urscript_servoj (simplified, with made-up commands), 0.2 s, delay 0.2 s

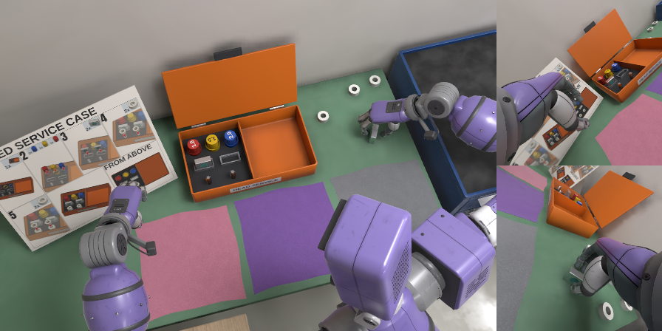R joints 106 102 -69 116 113 -53 -27, 430 -376 37, 7 5 -100, 81 59 9, 32, tips 15 23 124, 24 70 125, 6 70 125, -10 40 65. L joints 143 61 -82 86 108 -69 -13, 590 258 203, 13 -11 -98, -75 64 -17, 37, tips 15 -20 124, 21 -73 126, 4 -73 125, -12 -73 121. Torso joints 304. Base. Camera 114 297 1300, 33 -25 -91, -64 -77 -3
right: servoj([1.8557, 1.7755, -1.2024, 2.0168, 1.9664, -0.9241, -0.4773])
right: rq_move(170)
right: set_thumb([0.015, 0.023, 0.124])
right: set_index([0.024, 0.070, 0.125])
right: set_middle([0.006, 0.070, 0.125])
right: set_ring([-0.010, 0.040, 0.065])
left: servoj([2.5031, 1.0660, -1.4358, 1.5001, 1.8936, -1.2033, -0.2209])
left: rq_move(156)
left: set_thumb([0.015, -0.020, 0.124])
left: set_index([0.021, -0.073, 0.126])
left: set_middle([0.004, -0.073, 0.125])
left: set_ring([-0.012, -0.073, 0.121])
set_torso([0.304])
set_base([0.000, 0.000, 0.0000])

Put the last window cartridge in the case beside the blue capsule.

right: servoj([1.8541, 1.7767, -1.2044, 2.0185, 1.9652, -0.9204, -0.4779])
right: rq_move(195)
right: set_thumb([0.015, 0.028, 0.124])
right: set_index([0.024, 0.065, 0.125])
right: set_middle([0.006, 0.066, 0.125])
right: set_ring([-0.010, 0.041, 0.066])
set_base([0.000, 0.000, -0.0001])
